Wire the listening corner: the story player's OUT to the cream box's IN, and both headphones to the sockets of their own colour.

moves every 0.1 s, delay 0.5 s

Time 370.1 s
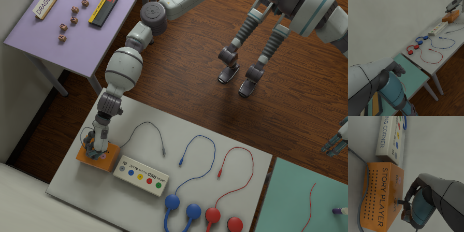C571 R408808314424559473531496405000t524543633i528568636m509556578e482765457 L667774323500600501561499579119t521513652i530370654m506370654e754795390

Rt501505498i500496498
hold
hold
R500502500t501504498i501497498
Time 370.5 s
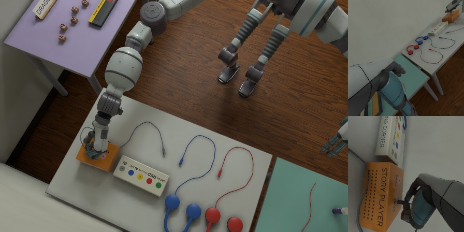C571 R408808314424559473531497405000t525543633i528568636m509556578e481764457 L667775323500600501561499579119t521513652i530370654m506370654e754795390

R500503500t500501499i500499499
Rt500499500i500501500
hold
Rt500499500i500501500
R501501501t501498500i500501500
R503500502t500496500i499503500
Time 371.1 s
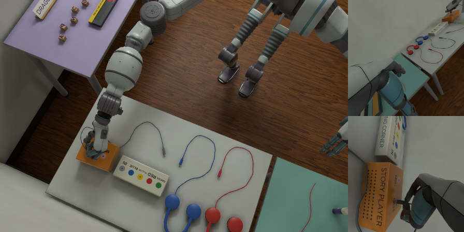C571 R408807314424559473531496405000t526543633i527568636m509556578e481764457 L667774323500600501561499579119t521513652i530370654m506370654e754795390

R507498502t500493500i499509500m500499504
R514493504t499492501i499512500m500498508
R521488506500501499500t499495500i499508499m500498509
R527486508501504497500t499499500m500500509
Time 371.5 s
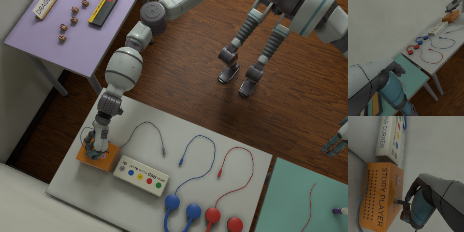C571 R408808314424559473531496405000t525542633i527569636m509556578e481764457 L667775323500600501561499579119t521513652i530370654m506370654e754795390

R531489508502507493500t499502500e493489510
R531496506503512489500m500501504e499490500
R529502505503516485500m500500502e504493491
R528506504503519482500
